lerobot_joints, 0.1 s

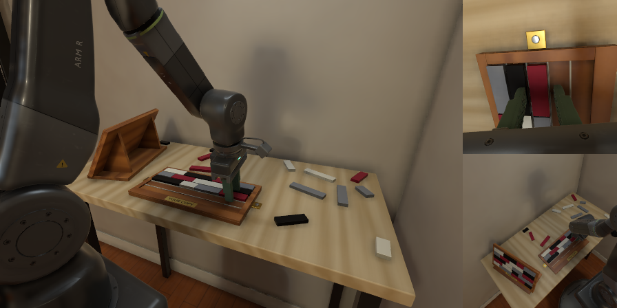R joints 7 26 112 5 31 72, 432 -101 30, 18 2 -98, -98 -12 -18, 35. Torso joints 408. Base. Camera -20 -363 342, 80 47 -37, 51 -86 0
{"j1.pos": 7.1, "j2.pos": 26.1, "j3.pos": 112.4, "j4.pos": 5.1, "j5.pos": 31.3, "j6.pos": 71.9, "grip.pos": 32, "t1.pos": 407.8, "forward.pos": 0.0, "left.pos": 0.0, "turn_left.pos": 0.0}

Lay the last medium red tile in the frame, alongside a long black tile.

{"j1.pos": 6.2, "j2.pos": 23.8, "j3.pos": 110.8, "j4.pos": 4.4, "j5.pos": 35.4, "j6.pos": 70.4, "grip.pos": 32, "t1.pos": 407.8, "forward.pos": 0.0, "left.pos": 0.1, "turn_left.pos": 0.0}
